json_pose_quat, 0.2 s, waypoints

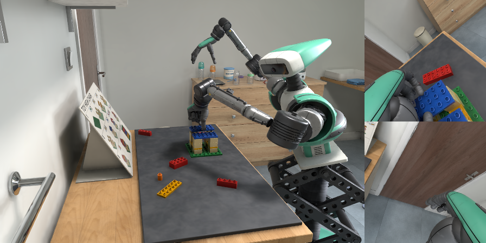R 541 -278 311, 0 -1 -100, 100 0 0, 96, tips 15 -12 123, 21 106 124, 4 106 125, -13 107 122, -28 104 102. L 503 195 97, 0 1 -100, -33 95 0, 19, tips 17 -24 106, 17 -71 107, 6 -45 62, -10 -43 56, -22 -42 51. Base. Camera 391 1316 513, 16 -93 -32, -99 -17 -1
{"right": {"position": [0.541, -0.278, 0.311], "rotation": [0.002, 0.706, 0.709, -0.002], "gripper": 0.096, "thumb": [0.015, -0.012, 0.123], "index": [0.021, 0.106, 0.124], "middle": [0.004, 0.106, 0.125], "ring": [-0.013, 0.107, 0.122], "little": [-0.028, 0.104, 0.102]}, "left": {"position": [0.503, 0.195, 0.097], "rotation": [0.001, -0.166, 0.986, 0.002], "gripper": 0.019, "thumb": [0.017, -0.024, 0.106], "index": [0.017, -0.071, 0.107], "middle": [0.006, -0.045, 0.062], "ring": [-0.010, -0.043, 0.056], "little": [-0.022, -0.042, 0.051]}, "base": [0.000, 0.000, 0.000]}

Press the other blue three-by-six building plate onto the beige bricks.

{"right": {"position": [0.541, -0.278, 0.312]}, "left": {"rotation": [0.000, -0.167, 0.986, 0.003], "gripper": 0.004, "thumb": [0.017, -0.029, 0.105], "index": [0.018, -0.065, 0.105], "little": [-0.022, -0.042, 0.050]}}
